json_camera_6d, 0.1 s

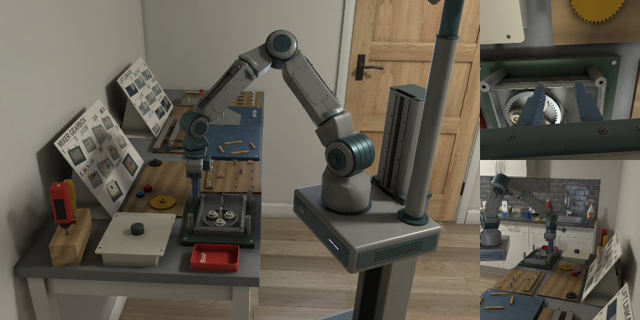R -137 96 1505, -1 90 44, 1 -44 90, 39. Base. Camera 842, 1 -90 -44
{"arm": {"position": [-0.137, 0.096, 1.505], "rotation": [-1.000, -0.012, 0.001, 0.006, -0.436, 0.900], "gripper": 0.039}, "base": [0.000, 0.000, 0.000]}

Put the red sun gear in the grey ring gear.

{"arm": {"position": [-0.166, 0.085, 1.527], "rotation": [-1.000, -0.015, 0.000, 0.006, -0.438, 0.899], "gripper": 0.039}, "base": [0.000, 0.000, 0.000]}
